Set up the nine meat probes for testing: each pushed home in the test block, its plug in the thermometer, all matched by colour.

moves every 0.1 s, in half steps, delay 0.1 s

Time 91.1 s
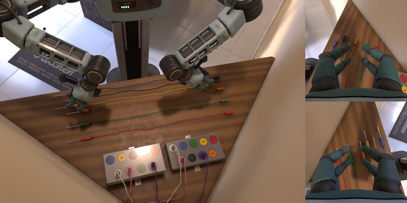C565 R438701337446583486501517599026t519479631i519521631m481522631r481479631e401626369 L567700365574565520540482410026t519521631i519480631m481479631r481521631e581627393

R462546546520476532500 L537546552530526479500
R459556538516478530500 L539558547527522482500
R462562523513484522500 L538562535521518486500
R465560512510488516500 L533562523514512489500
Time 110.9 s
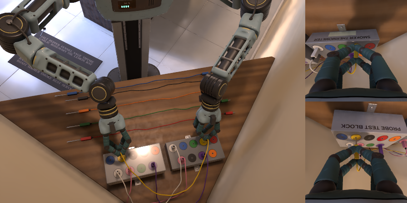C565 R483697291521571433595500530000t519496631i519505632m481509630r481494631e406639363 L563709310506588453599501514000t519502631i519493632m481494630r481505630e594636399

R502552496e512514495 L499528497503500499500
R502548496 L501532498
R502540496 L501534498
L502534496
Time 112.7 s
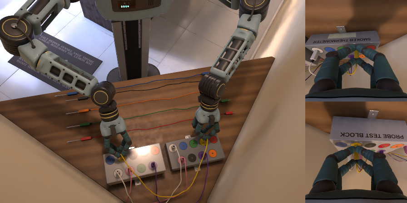C565 R483704291521572433595500530001t519490630i519507630m481511629r481491630e408642362 L563711310507588453599500514001t519509630i519492630m481493629r481508629e594637399

R490468524503496504500t500492501m500510501r500487501 L498462517505504498500i500490501m500486502r500513502
R484452546504494506500m500504501r500495501 L495440538506506496500m500495501r500505501
R478442558504492509500m500500501r500500501e469464518 L494428548510508494500m500499500r500501500e511458519
R469442567509488518500r500502500 L498426557517514488500m500502500r500499500
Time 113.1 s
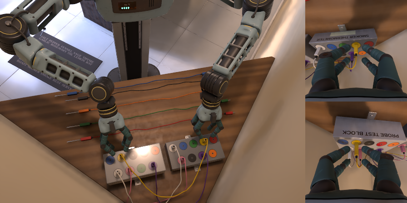C565 R482699295521573435595502532025t519479631i519520631m481522631r481477631e405639364 L563704312507589455599498511025t519521631i519480631m481477631r481522631e595634400

R462446568514482525500m500499500 L500432563524518483500
R456460565519478530500 L505446565530524479500
R454472560520474532500 L505458565533526479500r500499500
R454482555521474535500 L506468564533526479500
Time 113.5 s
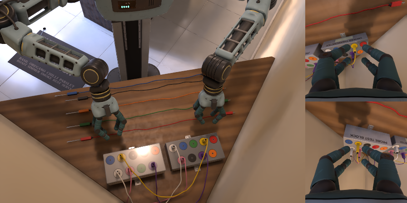C565 R476690306516580443590511542026t519479631i519521631m481521631r481479631e399633368 L563694323511593466599488499026t519521631i519479631m481479631r481522631e597627404

R456486552521474535500 L507472562534526477500
R457488550522474536500 L507476562534526477500
R456490547522474536500 L506478559534528477500
R456492547522474536500e498480508 L505482561534528477500
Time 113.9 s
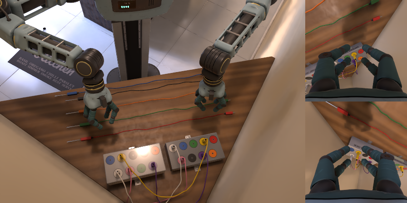C565 R468688315508589455579522557026t519479631i519521631m481521631r481479631e395630372 L564689333520596482595477481026t519521631i519479631m481479631r481521631e597623405

R456494547521474535500 L505484561534528477500
R457498550521474535500 L505492561534526477500
R456504552521474535500 L506498564534526477500e484484492
R456510552521474535500 L506508564534526477500
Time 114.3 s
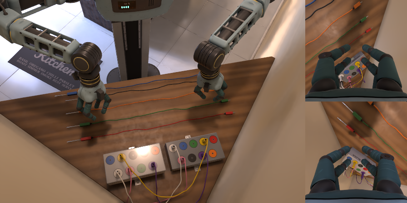C565 R460687323495594466564529571026t519479631i519521631m481521631r481479631e394627373 L566687343531595496587470461026t519521631i519479631m481479631r481521631e595620405

R454518551520472537500 L505516565534526477500
R453524553520474537500 L504522564534526477500
R455526554521474535500 L503526566534526477500
R455526554521474535500 L504526564531528478500
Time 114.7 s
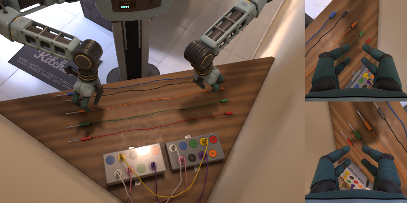C565 R452690332481595475545531584026t519479631i519521631m481521631r481479631e393627374 L567689354544589508575468442026t519521631i519479631m481479631r481521631e593619404

R457526555521474535500 L504528567531526478500
R457526555521474535500 L503528566533526479500
R459526555521474535500 L503530566534526477500
R460528554521474535500e513498491 L504530564534526477500
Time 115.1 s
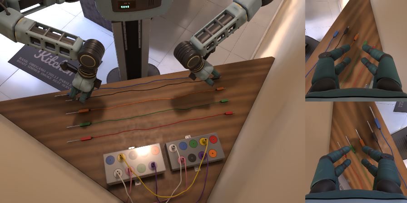C565 R445695341465592482525528593026t519479631i519521631m481521631r481479631e393627374 L568694365557580516560471426026t519521631i519479631m481479631r481521631e591619402

R458528553521474535500 L504530564532526476500
R458528553521474535500 L502530564531526478500
R460528554521474535500 L501530565533526479500
R460530554521474535500 L501532565533526479500e468520470
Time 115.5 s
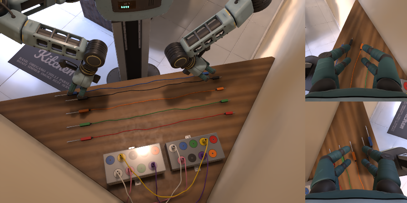C565 R437700350450585486505520598026t519479631i519521631m481521631r481479631e394627373 L569699376571568520544479413026t519521631i519479631m481479631r481521631e587622398

R461534552521476535500 L504536564533526479500e464524469
R457546546519476534500 L510548561530526479500e462532468
R456556538516478530500 L516558553528524480500e470544470
R459562524512484521500 L522564540521518486500e477550475
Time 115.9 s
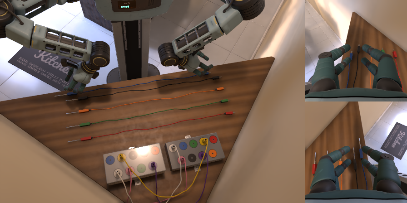C565 R430706358436575487488507599026t519479631i519521631m481521631r481479631e397629370 L570705386582554519528492404026t519521631i519479631m481479631r481521631e582625393

R465558512508490515500 L525562526516512490500
R474548503504494509500 L523550516510506494500
R482538500504496506500 L518538509
R489524499 L513524506503502499500
